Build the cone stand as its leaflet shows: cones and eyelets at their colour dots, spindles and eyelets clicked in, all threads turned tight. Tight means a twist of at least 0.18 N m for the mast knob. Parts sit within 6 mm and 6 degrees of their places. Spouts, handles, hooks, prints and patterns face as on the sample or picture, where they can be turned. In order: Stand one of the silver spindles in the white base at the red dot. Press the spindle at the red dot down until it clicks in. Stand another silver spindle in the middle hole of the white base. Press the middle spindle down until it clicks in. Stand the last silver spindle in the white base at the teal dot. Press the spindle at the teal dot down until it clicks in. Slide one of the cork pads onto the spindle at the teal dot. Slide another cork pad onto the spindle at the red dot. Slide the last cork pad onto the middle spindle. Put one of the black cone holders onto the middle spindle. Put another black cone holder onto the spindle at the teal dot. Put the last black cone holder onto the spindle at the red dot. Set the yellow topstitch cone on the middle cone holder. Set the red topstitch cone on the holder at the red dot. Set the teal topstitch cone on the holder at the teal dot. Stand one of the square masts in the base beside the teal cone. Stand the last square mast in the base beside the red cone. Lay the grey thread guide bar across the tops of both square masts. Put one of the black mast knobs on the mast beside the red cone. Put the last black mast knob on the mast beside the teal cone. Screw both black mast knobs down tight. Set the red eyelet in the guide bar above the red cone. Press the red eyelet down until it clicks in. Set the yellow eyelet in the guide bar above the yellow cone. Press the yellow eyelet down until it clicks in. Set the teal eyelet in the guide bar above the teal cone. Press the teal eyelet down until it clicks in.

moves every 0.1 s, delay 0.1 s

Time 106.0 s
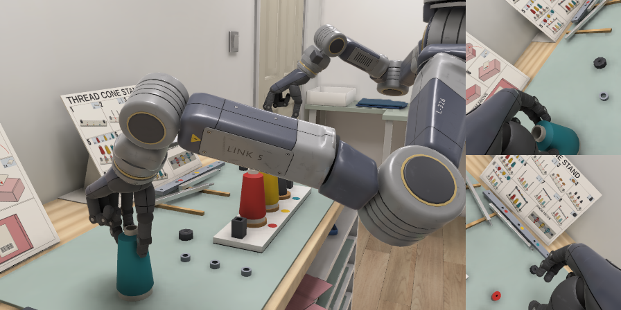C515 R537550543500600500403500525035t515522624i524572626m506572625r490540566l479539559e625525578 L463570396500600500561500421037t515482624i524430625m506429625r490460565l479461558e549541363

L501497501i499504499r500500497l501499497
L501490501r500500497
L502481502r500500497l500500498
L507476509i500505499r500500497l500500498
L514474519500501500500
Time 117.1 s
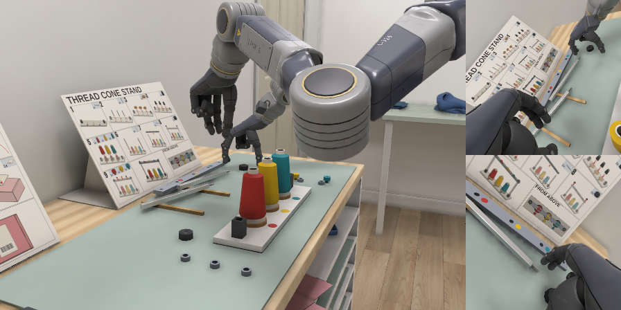C515 R510580548500600500410500544085t515496624i524597626m506596625r490540566l479539559e608529565 L495543469502600500547499412029t515475624i524431625m506431625r490460566l479461560e529519377

hold
hold
hold
R505492501500499500500 L500504509500499501500t500496500i500504500m500504500
R509485503500498500500t500504500i500497500m500496500e506492508 L499509521499496502500
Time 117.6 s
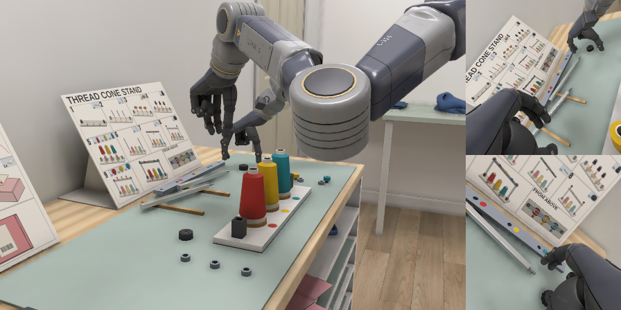C515 R510578548500600500410500543085t515496624i524597626m506596625r490540566l479539559e608528565 L495543470502600500547500412029t515475624i524431625m506431625r490460566l479461560e529519377

R519480508500497500500t500512500i500489500m500488500 L498514533497493503500t500496500i500504500m500504500
R530477512500496500500i500489500m500488500 L498518542496492504500t500499500i500501500m500501500
R535474515500495500500t500511500i500490500m500488500 L498521548496491505500t500497500i500502500m500501500r500500499l500500499
R537473515500494500500t500511500i500489500m500489500 L497521549496490505500t500498500i500502500m500502500e483498548
R538473514500494500500t500510500i500490500m500495500 L497521549497491505500t500497500e486495551
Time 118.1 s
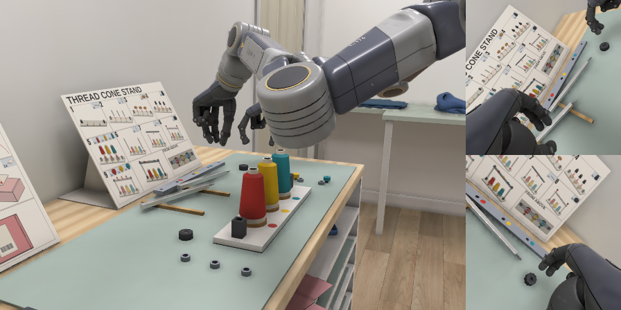C515 R523566553499600500407499537057t515510625i524583626m506581625r490540566l479539559e620525571 L493553491496600494559498419019t515470624i524436625m506436625r490460566l478460560e522520394

R537473514500494499500t500503500i500495500m500495500 L496521548497491505500t500492498i499504499m500504499r500500498l501500498
R535474513499494499500t500502500i500497500e533486508 L496522548496490505500t500498500i500501500m500501500r500500501l501500500
R532476512500495499500i500497500m500498500e531487506 L496522548496490505500t500502501r500500501
R525482509500496500500t501507499i500495499m500497499r500500498l500500499e523491502 L496522548496490505500m500499501
R516488506t500502500i500500499m500499500r500500501l500499500e515493501 L496522547497490505500i500499500
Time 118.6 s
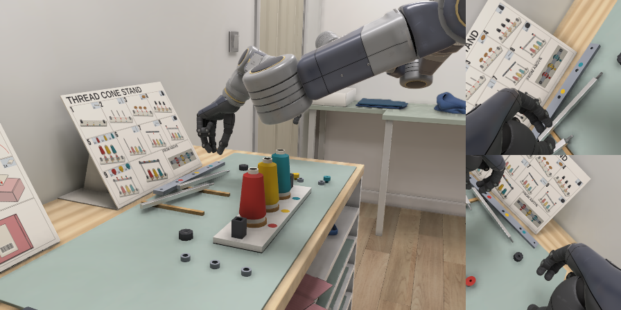C515 R542552560500600500404500527042t515517625i524574626m506575625r490540566l479539559e640519575 L492565517489598485573498431014t515468624i524438625m506438625r490460566l479460559e519518424

R508493503i500502500m500501500r500500501 L496520545497491505500
R503497499500499499500r500500501l500500501 L495519542497492505500
Rm500501500 L497518528498494504500
R500500498500500500500 L499516513
R500499498 L499509503
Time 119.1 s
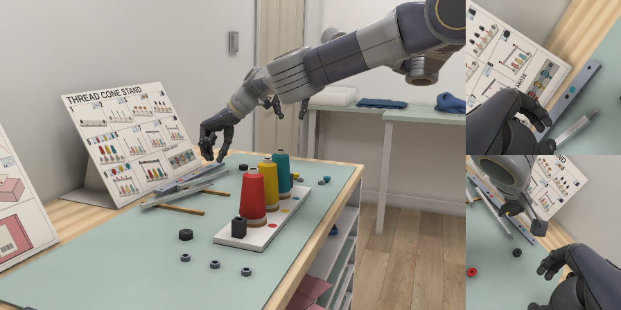C515 R545550561500600500403500525041t515519625i524575625m506575625r490540566l479539560e645517575 L490576538484596477582500442016t515469625i524437625m506438625r490460566l479460559e531514455

hold
hold
hold
hold
hold
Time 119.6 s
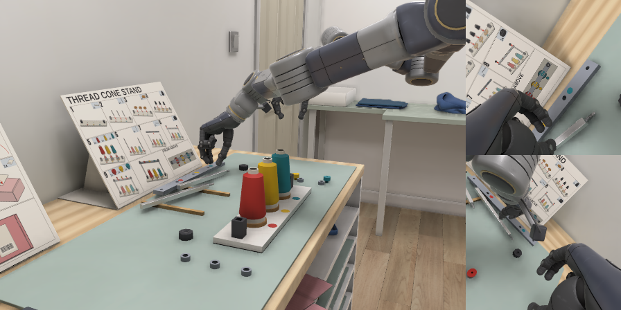C515 R545550561500600500403500525041t515519625i524575625m506575625r490540566l479539560e644517575 L490578539484596478582500442016t515469625i524437625m506438625r490460566l479460559e533515457

L501499498
hold
L500499497500499500500
hold
hold
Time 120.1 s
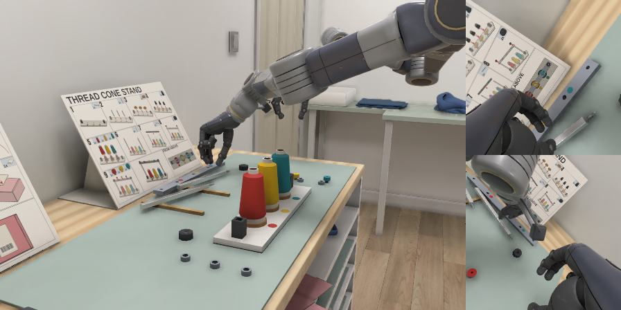C515 R545550561500600500403500525041t515519625i524575625m506575625r490540566l479539560e645517575 L490578538484596478582500443016t515469625i524437625m506438625r490460566l479460559e533515457

L500505499
L500511498
L501515498
L500515498
L500511498
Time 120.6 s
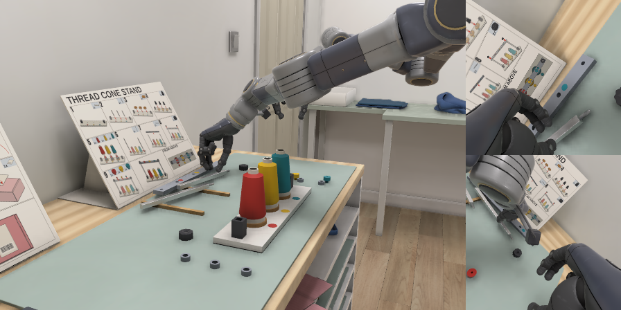C515 R545550561500600500403500525041t515519625i524575625m506575625r490540566l479539560e645517575 L490583538484596478582500443016t515469625i524437625m506438625r490460566l479460559e534517458

L501508498t500494500i500503500m500504500
L501506498t500498500i500504500m500505500
L501504499m500505500
Li500504500m500506499
Li500504500m500500499
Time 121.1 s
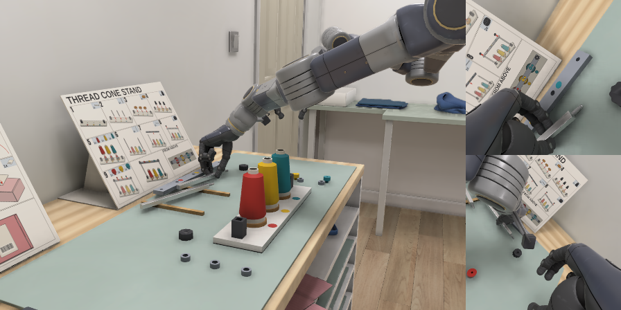C515 R545550561500600500403500525041t515519625i524575625m506575625r490540566l479539560e644517575 L489587539484596478582501443010t515467625i523441625m507442626r490460566l479460559e536518459

Li500505500
Li500506500m500498500
Li500506499
Lt500492498i499503498m500502499
Lt501483495i498507497m499506498r500500497l500500498
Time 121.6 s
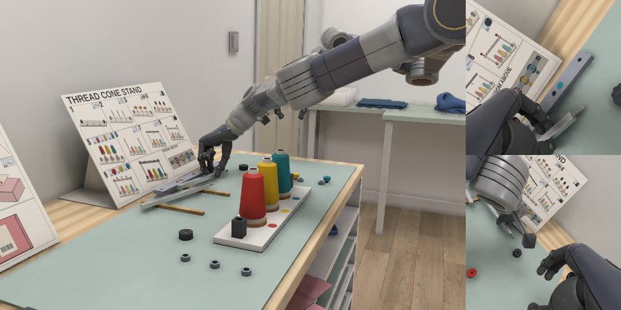C515 R545550561500600500403500525041t515519625i524575625m506575625r490540566l479539560e644517575 L489586539484596478582501443010t515468625i524444626m507442625r490460566l479460559e536518459

Lt502476491i498511495m499509496
R501499500 L502501497i498513495m499510495r500500497l500500497
R504499508 L502493497i498514495r500500497
R507499516 L503483497m499511495r500500497l501499498
R509499519 L505472495504500498500t502485495i498510496m500507497r500500497l501499498e483493484
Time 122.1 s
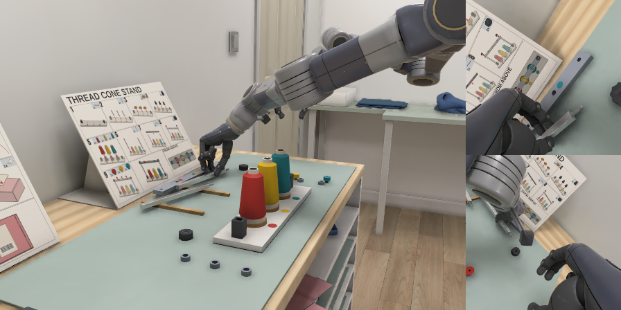C515 R546550564500600500403500525041t515519625i524575625m506575625r490540566l479539560e646517575 L490585538484596478582500443006t515464624i525444626m506443625r490460562l479460556e536518459

R509499516 L510466492508500496500r500500497l500499498
R505499509 L513461487512499494500t502482494i497510496l500500498
L516457485515499492500t503480492i496511495m499507496r500499497l500500498
L517455484516499491500t504478491i496512495m499509496l500499498
L517455485516499491500i497513495e489502466
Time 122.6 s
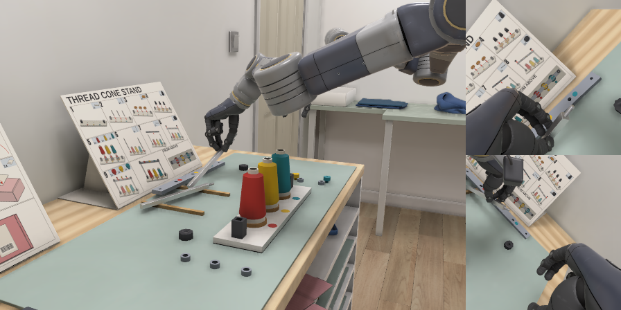C515 R549550570500600500403500525041t515519625i524575625m506575625r490540566l479539560e650517574 L496565534495600498583503444005t514464624i524444625m506444624r490459558l479459552e525517443

L518455485516498491500t504479492r499499499l500499499e492502469
L518456485516498491500t504480492i497514494e495504472
L518461485516499491500e498507474
L518466485516499491500r500498499
L518475485516499491500
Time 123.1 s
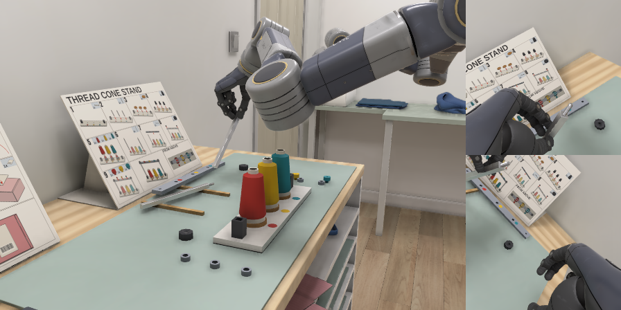C515 R549550570500600500403500525041t515519625i524575625m506575625r490540566l479539560e650517574 L506542527511595528585505448004t514463624i524444626m506444625r490458556l478458551e520520425

L518485485516499492500
R501499499 L518493485516499492500
L519499485516499491500
L519501485516499491500e527531475
L518501486516499492500e531530476
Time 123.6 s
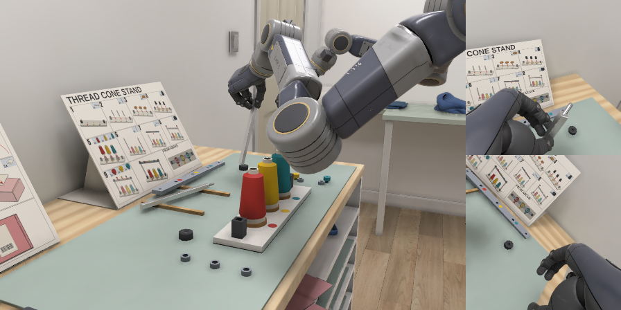C515 R549550570500600500403500525041t515519625i524575625m506575625r490540566l479539560e650517574 L516536520526580555587505451004t514463624i523444626m506444625r490457556l478458551e528534411

L518502486516499492500e537531479
L519503486516499492500e543532482
L520502485516499492500e549530485
L520502486516499491500t505480492m499509495e554527490
L519503486516499491500e561525496
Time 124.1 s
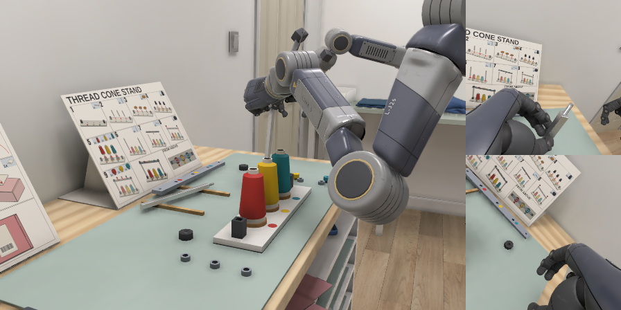C515 R549550570500600500403500525041t515519625i524575625m506575625r490540566l479539560e650517574 L525537514534557574589505455004t514463624i523444626m506444625r490457556l478458551e550551399

L518504486515499492500
L516504489512499493500e571517522
L511499493510499495500e568510542
L507496495509499497500e566501560
L507502495507500497500e556493557
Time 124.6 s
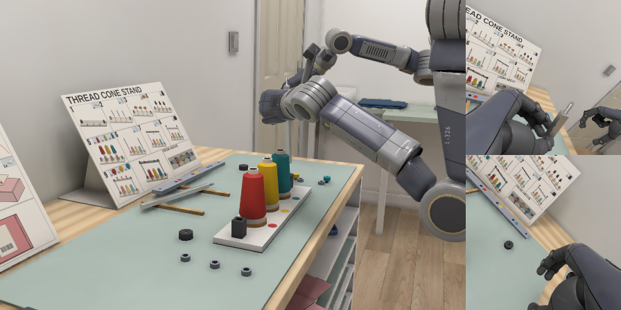C515 R549550570500600500403500525041t515519625i524575625m506575625r490540566l479539560e650517574 L534537508539531587591503458004t514463624i523443626m505445624r490457556l478458551e588562407

L508512496504501497500e537491533
L503511497503500498500
L500506497
L500501498500500500500
hold
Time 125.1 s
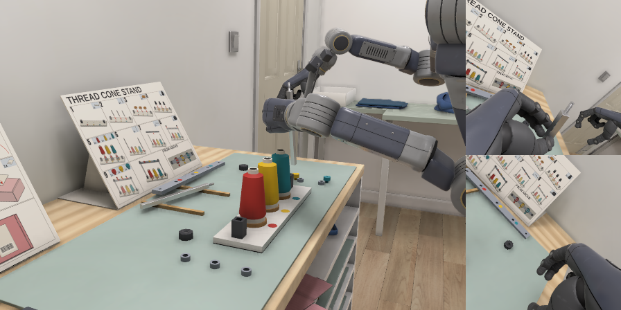C515 R549550570500600500403500525041t515519625i524575625m506575625r490540566l479539560e650517574 L536539507540522589591503459004t514463624i523443626m505445624r490457556l478458551e607559424

hold
L501499498497500501500i497515494
L501498497495499503500
L501497496492498504500
L502497497490498505500
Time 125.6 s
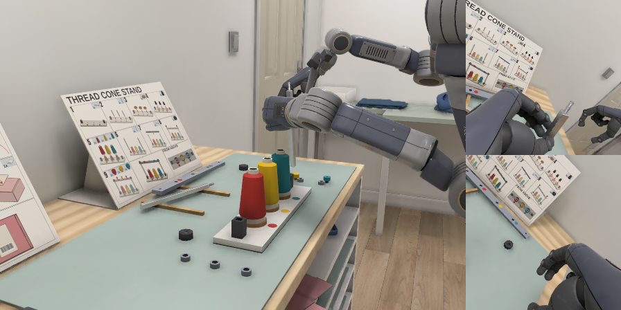C515 R549550570500600500403500525041t515519625i524575625m506575625r490540566l479539560e650517574 L536539507538528588591503460004t515463624i523443626m505445624r490457556l478458551e606559423

L502497497489497505500
L502497497490497505500
L502497497492498504500e487503493
L501498497494499503500e491502498
hold
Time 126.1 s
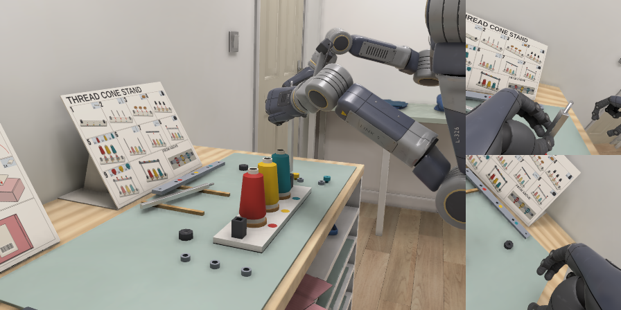C515 R549550570500600500403500525041t515519625i524575625m506575625r490540566l479539560e650517574 L536539506531547583593504463004t515463624i523443626m505445624r490457556l478458551e599561418

hold
hold
L501500499
L500501500
L500503500
L500504499
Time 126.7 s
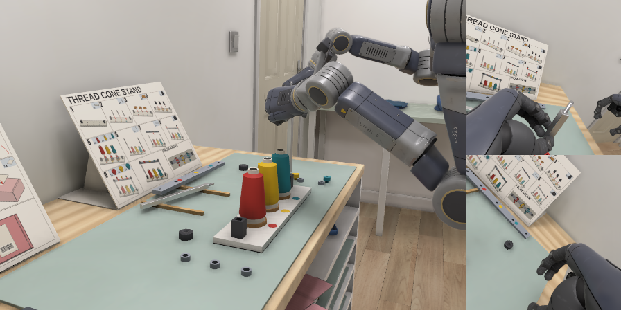C515 R549550570500600500403500525041t515519625i524575625m506575625r490540566l479539560e650517574 L536539506530549582593505463004t515463624i523443626m505445624r490457556l478458551e598561418

L501505499
L501505499
L501504499t504480493i498516493
L500504498
L501499499
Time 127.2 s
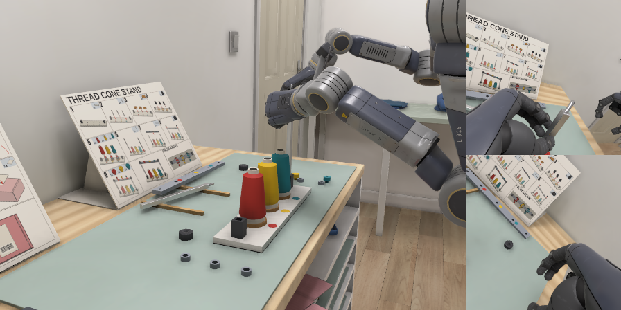C515 R549550570500600500403500525041t515519625i524575625m506575625r490540566l479539560e650517574 L536541506530548582593505463004t516464624i524444626m505445624r490457556l478458551e601561419

hold
Lt501479492m501507497
hold
L501499498
hold
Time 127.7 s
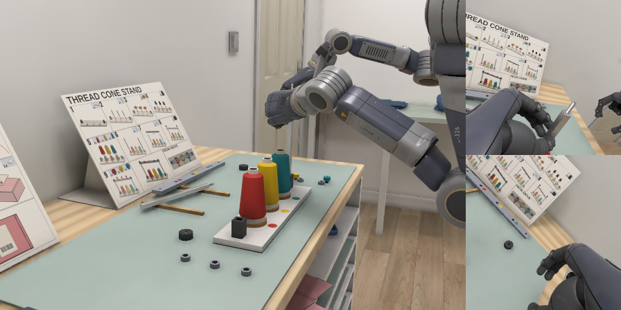C515 R549550570500600500403500525041t515519625i524575625m506575625r490540566l479539560e650517574 L536541506530548582593505463004t516464624i525444626m507446624r490457556l478458551e600561419

Le496501496
Le491502490
Le490502487
hold
L501498499501497500500e508498504
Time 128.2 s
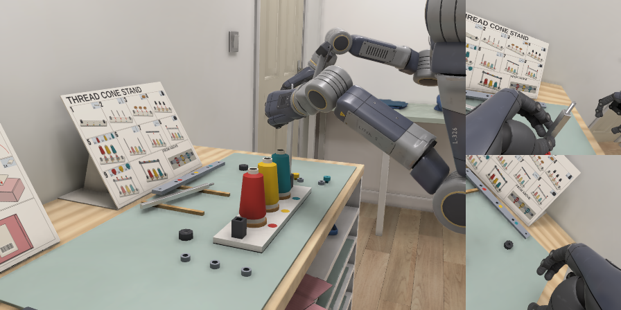C515 R549550570500600500403500525041t515519625i524575625m506575625r490540566l479539560e650517574 L536541506530549582593505463004t516464624i525444626m507446624r490457556l478458551e597562415

L502499498500493500500e525495516
L503499498500489500500i496516493m499506497
L503500498500487500500
L503500498500488500500
L502500497500492500500e519492505
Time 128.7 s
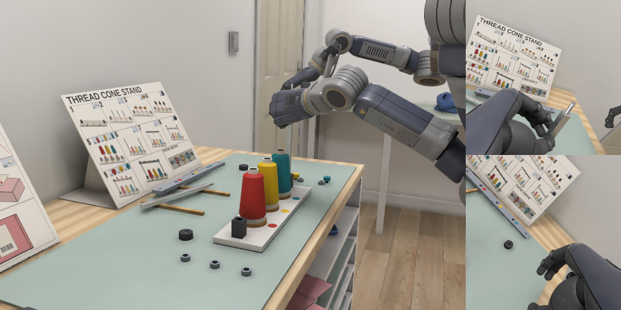C515 R549550570500600500403500525041t515519625i524575625m506575625r490540566l479539560e650517574 L536541506516549586598504479004t515464624i526444625m506445624r490457556l478458551e611558423

L500501497500496500500e505498496
L500503498e499501493
L500504499
L501504499
hold
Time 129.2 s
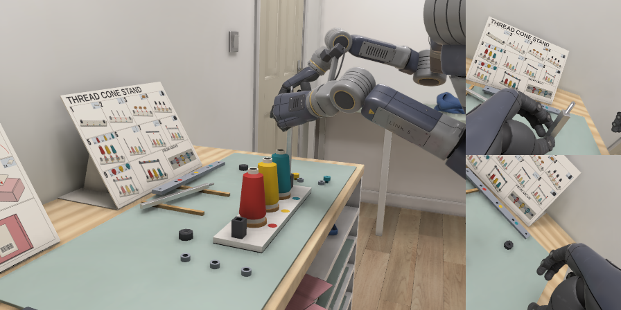C515 R549550570500600500403500525041t515519625i524575625m506575625r490540566l479539560e650517574 L536542506511549587599504485004t515464624i526444625m506445624r490457556l478458551e616556422

L501500499t503479492i494517492
hold
hold
L501505499i499515494
L501510499e503500493
